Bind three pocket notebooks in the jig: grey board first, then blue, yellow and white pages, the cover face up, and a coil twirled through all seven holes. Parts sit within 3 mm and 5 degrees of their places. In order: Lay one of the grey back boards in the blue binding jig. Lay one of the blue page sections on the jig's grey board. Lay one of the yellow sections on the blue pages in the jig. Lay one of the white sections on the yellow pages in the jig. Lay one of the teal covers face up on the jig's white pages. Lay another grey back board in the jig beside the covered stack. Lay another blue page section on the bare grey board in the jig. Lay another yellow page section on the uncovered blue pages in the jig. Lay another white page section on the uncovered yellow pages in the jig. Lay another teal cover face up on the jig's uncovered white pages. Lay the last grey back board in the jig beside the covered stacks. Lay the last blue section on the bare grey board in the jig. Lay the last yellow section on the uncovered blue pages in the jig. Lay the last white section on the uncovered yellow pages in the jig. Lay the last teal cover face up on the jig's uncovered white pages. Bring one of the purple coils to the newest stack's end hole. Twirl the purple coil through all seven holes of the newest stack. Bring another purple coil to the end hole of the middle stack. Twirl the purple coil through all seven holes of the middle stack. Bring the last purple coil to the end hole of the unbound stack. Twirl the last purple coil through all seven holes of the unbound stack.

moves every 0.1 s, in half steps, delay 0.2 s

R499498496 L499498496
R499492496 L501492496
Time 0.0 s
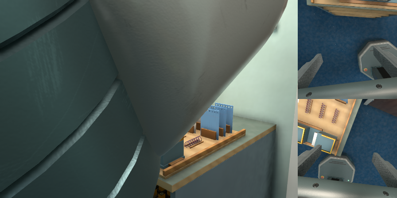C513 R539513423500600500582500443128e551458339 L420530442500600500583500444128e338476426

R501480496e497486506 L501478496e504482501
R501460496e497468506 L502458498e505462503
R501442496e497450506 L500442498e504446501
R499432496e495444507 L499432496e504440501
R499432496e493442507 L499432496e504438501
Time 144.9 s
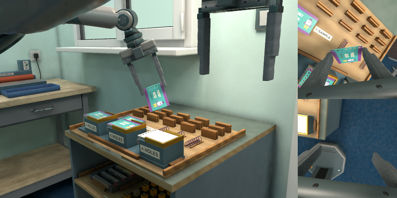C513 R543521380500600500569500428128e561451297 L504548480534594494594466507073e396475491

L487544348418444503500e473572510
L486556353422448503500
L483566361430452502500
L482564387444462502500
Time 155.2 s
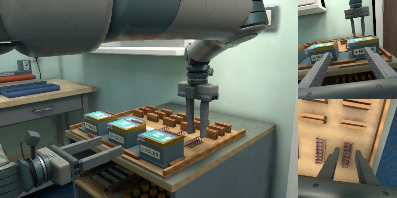C513 R539584455500600500569500428040e539493374 L472571417573500569569500427085e371585435

hold
hold
hold
R500498498500502500479 L500500498500500500460
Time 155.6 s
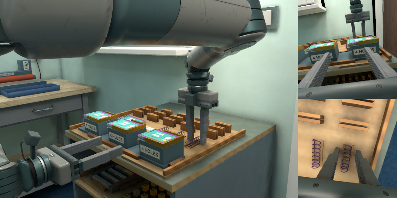C513 R538587455500600500569500428040e539494373 L472571417573500569569500427085e371585435

L500500498500500500460
L500498498500500500460
R498498498500500500497 L498498498500500500478
hold
hold
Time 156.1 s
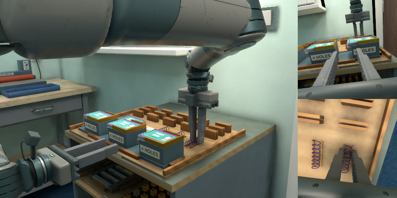C513 R539587455500600500568500427020e539494374 L472571417573500569569500427034e371585435

R500486498500500500509 L500498498482500484500
R500466498 L500498498451500454500e490504489
R495430495502500500500 L499498496421498426500e483506482
R486392490505500503500 L499498496402498409500
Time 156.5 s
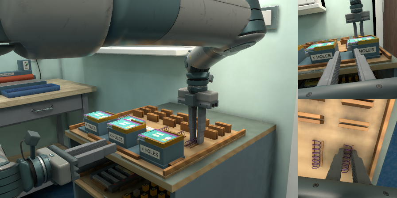C513 R538587455500600500569500427020e539493374 L472571417573500569569494427034e370586434

R461374479512500511500 L499498496395500401500e479506479
R426378462521498521500e559424417 L499498496395500401500
R393400444530498530500e575444387 L500500498395500401500
R365428430540498539500 L500500498393500402500
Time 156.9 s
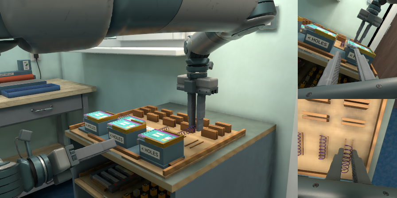C513 R535571454498600504568505427020e545482367 L472571417572500569550430448034e366587430

R348454422544498542500 L500498498407500414500e482506484
R337478418547498546500 L500498498437500442500
R333492416545498548500
R335498418545498548500 L498500498
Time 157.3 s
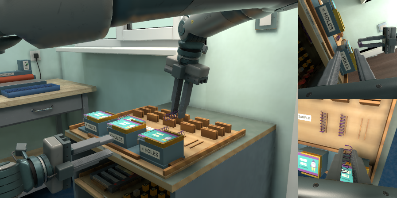C513 R515560444479595525566532432020e558479346 L472571417573500569504400497034e363588427

R352506426540500543500e535580402
R383516440533500534500
R418530459524498525500
R452546476
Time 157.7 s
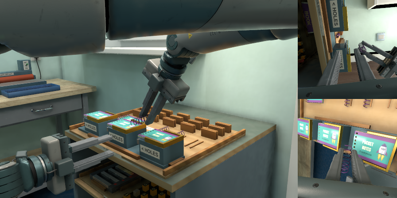C513 R491560431459579546555562443020e564491330 L472572416573500569496400505034e363588427

R477556491
R492556499503500504500
R498546500
R500528500
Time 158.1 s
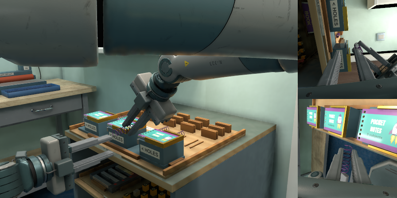C513 R483567428452571551549570449020e564501326 L472572416573500569496400505034e363588427

hold
R498504498
hold
hold
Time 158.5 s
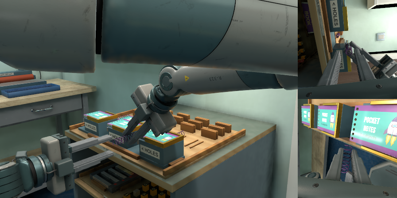C513 R484572428451571551549571449020e564504326 L472572416573500569496400505034e363588427

hold
hold
R498498500
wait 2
R496498501 L509496505
L518494512500500498500
L527494520
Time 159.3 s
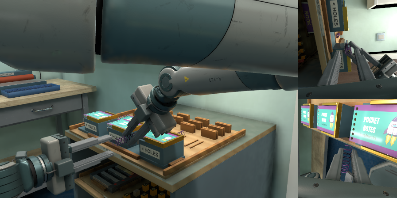C513 R483572428451571551549571449020e564504326 L472572416573500569496400505034e363588427

L530496526e523490523
L528496528
L526498525
L516498516
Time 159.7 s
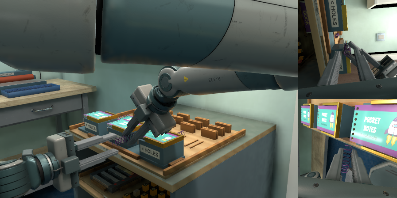C513 R483572428451571551549571449020e564504327 L477571420573500569495400505034e367587429

hold
hold
hold
hold
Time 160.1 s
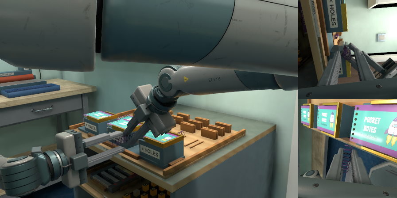C513 R483572428451571551549571449020e564504327 L479571423573500569495400505034e368587431

L498498498500500500484
hold
hold
hold
hold
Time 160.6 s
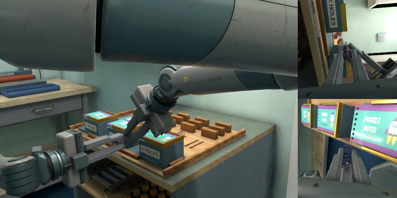C513 R483572428451571551549571449020e564504327 L479571423573500569495400505019e368587431

hold
hold
L498500500
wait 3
R500498498500500500520
hold
hold
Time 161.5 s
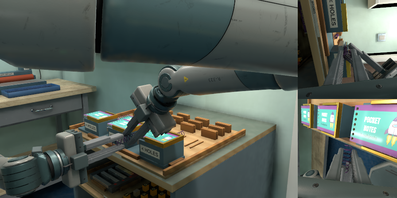C513 R483572428451571551549571449020e564504327 L479571423573500569495400505019e368587431

hold
R498496498
R503486494
R509472489497500496500 L498498498
R515464490488500488500
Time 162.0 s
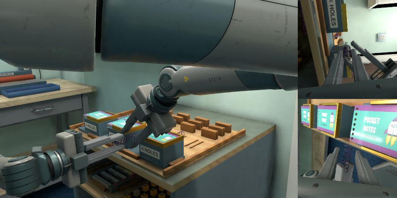C513 R483572428451571551549571449040e564504326 L479571423573500569495400505019e368587431

R514464496477500477500e493418551
R509472509465500466500e475398596 Le502500502
R507480519456500460500e455388629
R503486524452500456500 Le503498506
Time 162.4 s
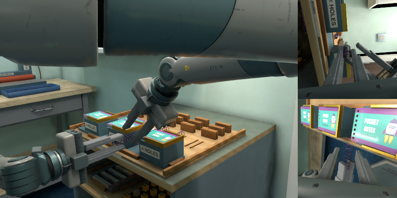C513 R486567427457577546553563444040e563493332 L479571422573500569495400505019e368587431

R506488525451500454500
R514492526451500452500
R524498527453500454500
R530506526460500461500
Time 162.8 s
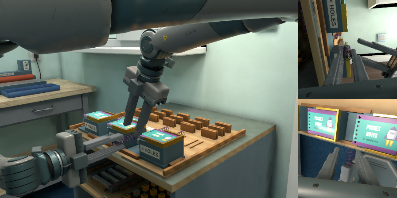C513 R487565431477594524565533432040e552476355 L479571423573500569495400505019e368587431

R531508522470500470500
R524508513481500480500
hold
hold
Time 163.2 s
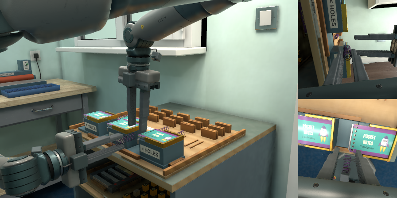C513 R491566435497600502569504428040e541471370 L479571423572500569495400505019e368587431

hold
R500500498500500500500
hold
hold
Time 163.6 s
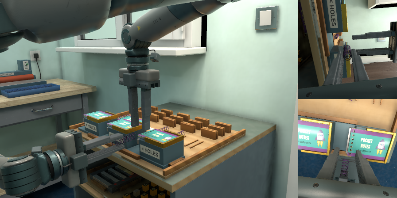C513 R493567436500600500569500428040e539471371 L479571423573500569495400505019e368587431

R499506496500500502460 L505502503
R497510496 L509504507
R499512496 L514504510
R499506496 L513502508
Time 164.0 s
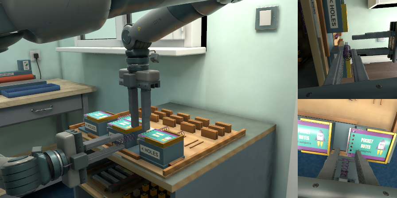C513 R492568436500600500569500428007e540472371 L480571423572500569495400505019e368587431

L511500507
L509498505
L505498503
L502498502505500503500
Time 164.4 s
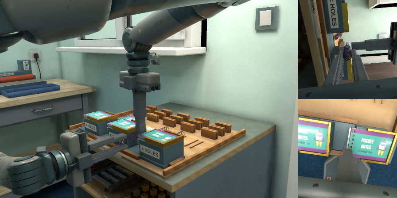C513 R492569435499600500569500428000e540473371 L482572425572500569495400505019e369586432

L502500500525500523500
L502500500546500544500e517492520
L500500500565500560500
L500500500574500566500e524486531
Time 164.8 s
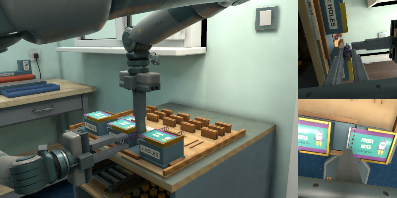C513 R492569435499600500569500428000e540473371 L482572425572500569505400495019e370586433

L500500500576500570500
L500498500577500572500e526486531
L500500500577500572500
L500498498577500572500e526484529
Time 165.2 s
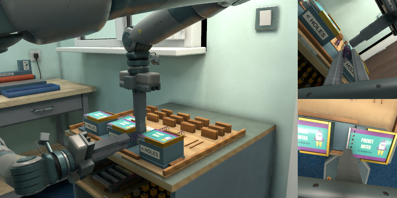C513 R492569436499600500569500428000e540473371 L482572426573500569540419457019e373584437

L500500500576500570500
L500498500576500570500e528482528
L500500500577500572500
L500498500579500574500e530482530
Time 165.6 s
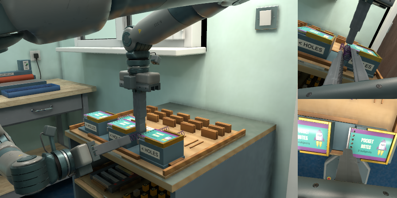C513 R492569435499600500569500428000e540473371 L482572426573500569564464432019e377582442

L500498500588500581500
L500498500597500589500e537476535
L500498500607500598500e541472537
L500498500609500602500e548470538
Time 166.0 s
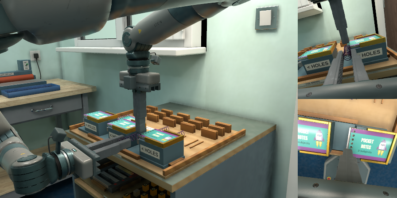C513 R492569435499600500569500428000e540473371 L482572426573500568566527430019e381579446

L500498500611500604500
L500496500611500604500e549468534
L500496500611500604500e553466533
L502496500611500604500
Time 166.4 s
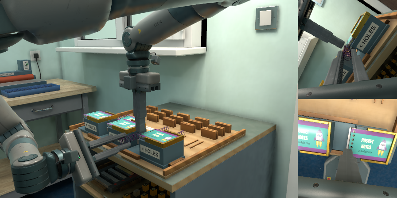C513 R492569436499600500569500428000e540473371 L482572427573500568531589467019e388574452

L502496500611500602500e561462530
L502496500611500604500
L502496500611500604500
L502498500611500604500e545470518
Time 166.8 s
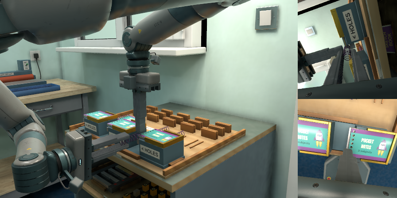C513 R492569435499600500569500428000e540473371 L483572427573500568475593526019e398569457

L502496500611500602500e530482510
L502498498611500602500e515492504
L502498498611500604500e506498499
L502498498611500604500e502500500
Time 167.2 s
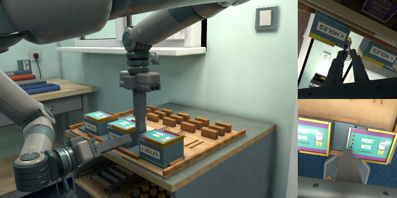C513 R492569435499600500569500428000e540473371 L483572427573500569436536568019e403565459

L502498498611500604500e502500500
L502498498611500604500e500500500
R500500498 L502498498611500604500e500500500
R500502498 L502500498607500600500e500500500
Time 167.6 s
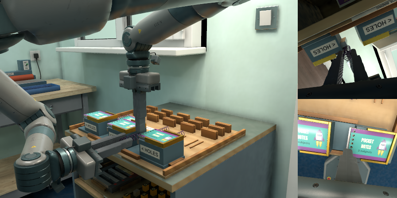C513 R492569435499600500569500428000e540473371 L484572427572500569439454564019e404565458

R500506498 L502500498588502581500e492504499
R498508498 L500500498565502560500e486506498
L500498498537500535500
R498504498 L500498498519500518500
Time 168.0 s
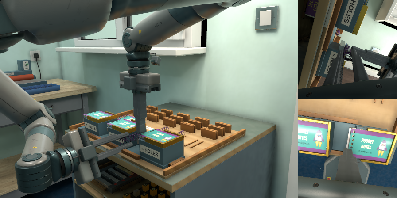C513 R493570435499600500569500428000e540473371 L484572427572500569474408528019e403566458

hold
hold
hold
hold
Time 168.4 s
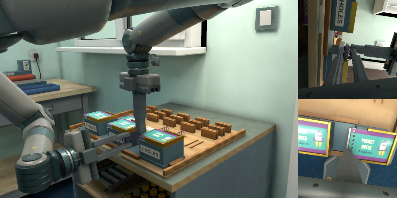C513 R492570435500600500569500428000e540474371 L484572427572500569481404520019e403566458

L498498500500500500510
hold
hold
L500498498
L500498498481500482500
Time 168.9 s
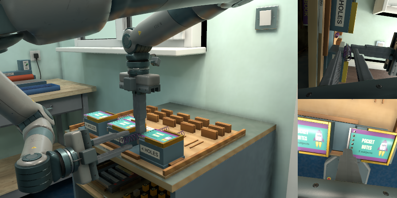C513 R492570436499600500569500428000e540474371 L484572427572500569481404520029e402566458

L500498498449500451500
L500498498416500421500
L499500496397500401500e442538474
L500498498390500394500
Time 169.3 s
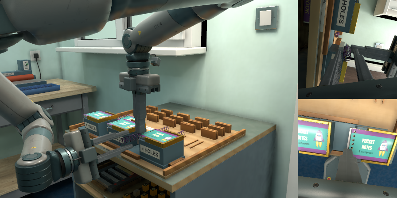C513 R492570436499600500569500428000e540474371 L484572427572500569468412534029e398569456

L498500498388500392500e448532471
L498498498386500393500
L500498498386500393500e453530468
L500498498386500393500
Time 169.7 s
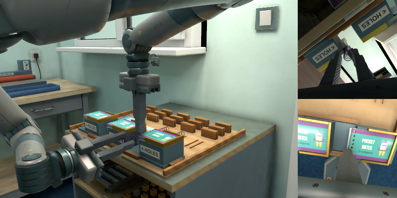C513 R492570436499600500569500428000e540474371 L484572427572500569433475570029e389575451

L500500498386500393500e457526466
L498500498386500393500
L498498498386500393500e461522465
L498498498386500393500
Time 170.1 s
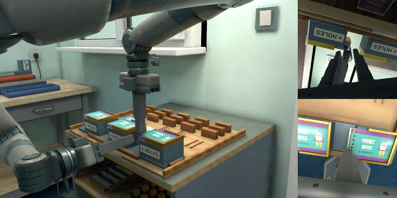C513 R492570436499600500569500428000e540474371 L484572427572500569443558559029e382580445

L500498498386500393500e465520465
L500498498386498393500
L500498498384498393500e469518464
L500500498384500393500
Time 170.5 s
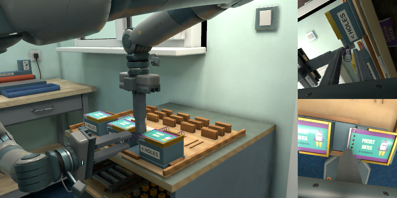C513 R492570436499600500569500428000e540474371 L484572427572500569493600506029e375583439

L500500498386500393500e469516466
L500500498386500393500
L500498498386500393500e470516462
L499498496386500393500e470514460
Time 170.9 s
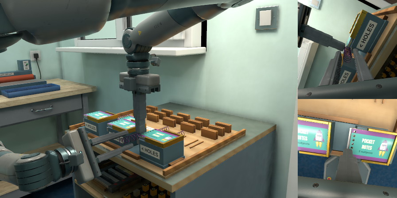C513 R492570436499600500569500428000e540474371 L484572427572501569548571449029e370586433

L499498496386500393500
L498498498384500393500e474514459
L498500498384500393500
L498498498386500393500e476512459
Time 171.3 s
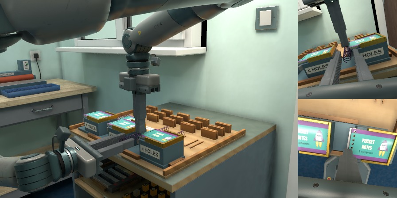C513 R492570436499600500569500428000e540474371 L484572427573500569569493428029e365589425

L500500498386500393500
L500498498386500393500e480510456
L500498498386500393500e480510454
L498498498405500410500
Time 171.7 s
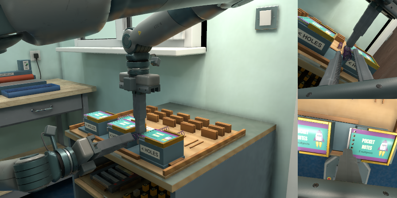C513 R492570436499600500569500428000e540474371 L484572427573500569534413464029e361591418

L498500498437500442500
L500498498
hold
hold
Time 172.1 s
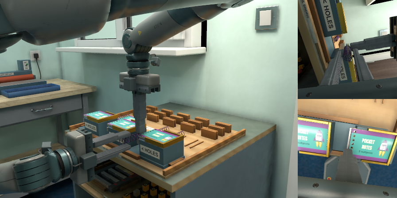C513 R492570436499600500569500428000e540474371 L484572427573500569497400502029e358592413

hold
L500500498500500500489
hold
hold
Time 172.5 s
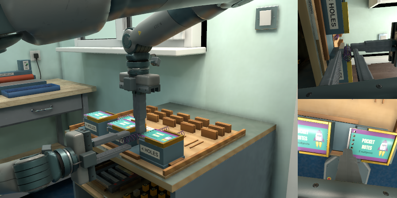C513 R492570436499600500569500428000e540474371 L484572427573500569495400505029e358592412

hold
L500498498503500504500
R499496496 L500498498516500516500e508498515
R499490496 L500498498537500533500
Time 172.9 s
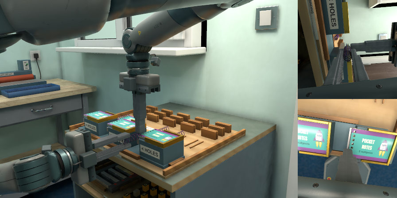C513 R492570436499600500569500428000e540474371 L484572427573500569495400505020e358592412

R500490498 L500498500563500558500e515492534
L500498500586500579500
L502496500599500591500e525488547
L502498500605500599500
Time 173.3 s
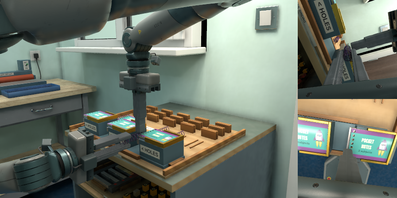C513 R492569436499600500569500428000e540473371 L484572427573500569521405477020e360591417

L502498500607500600500e529488550
L500498500607500600500
L500498498609500600500e529486550
L500498498609500602500
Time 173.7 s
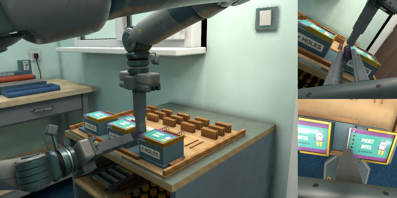C513 R492569436499600500569500428000e540473371 L484572428573500569562456435019e364589424

L502498500609500602500e533484548
L502500500609500602500
L502498500609500600500e535482546
L502498500609500600500
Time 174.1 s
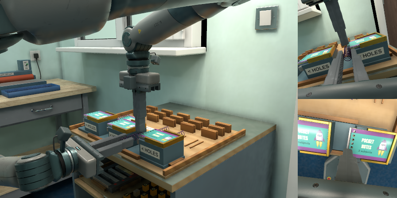C513 R492569436499600500569500428000e540473371 L484572428573500569564536432019e368587431

L502498500609500600500e536480543
L500498500607500602500
L500500500607500602500e538478543
L500500500609500602500
